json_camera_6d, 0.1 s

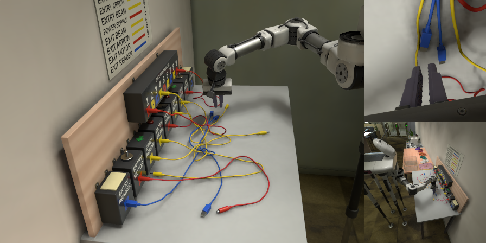R 149 -72 1365, 13 67 74, -99 0 17, 11. Base. Camera 643, -8 -88 -47
{"arm": {"position": [0.149, -0.072, 1.365], "rotation": [-0.108, 0.747, -0.656, -0.986, 0.004, 0.167], "gripper": 0.011}, "base": [0.000, 0.000, 0.000]}

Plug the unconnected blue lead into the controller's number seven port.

{"arm": {"position": [0.125, -0.061, 1.376], "rotation": [-0.107, 0.752, -0.651, -0.987, 0.002, 0.164], "gripper": 0.028}, "base": [0.000, 0.000, 0.000]}
